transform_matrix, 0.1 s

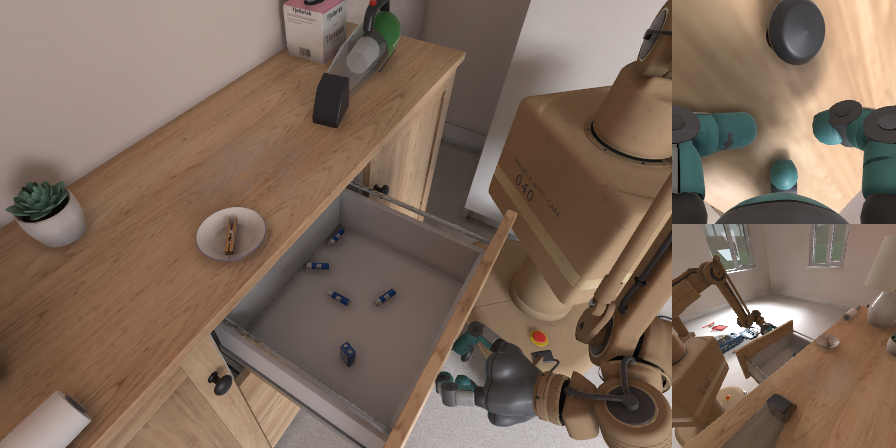R 484 305 127, 61 -61 -50, 42 79 -45, 45, tips 0 -32 108, 29 17 110, -28 16 108. Camera 697 504 726, -12 -65 -75, -98 20 -1
matrix: -0.673 0.416 0.612 0.484 -0.066 0.790 -0.610 0.305 -0.737 -0.451 -0.504 0.127; gripper: 0.045; thumb: 0.000 -0.032 0.108; index: 0.029 0.017 0.110; middle: -0.028 0.016 0.108

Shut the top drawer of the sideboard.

matrix: -0.675 0.423 0.605 0.491 -0.055 0.789 -0.612 0.297 -0.736 -0.446 -0.509 0.127; gripper: 0.047; thumb: 0.000 -0.034 0.110; middle: -0.029 0.016 0.109
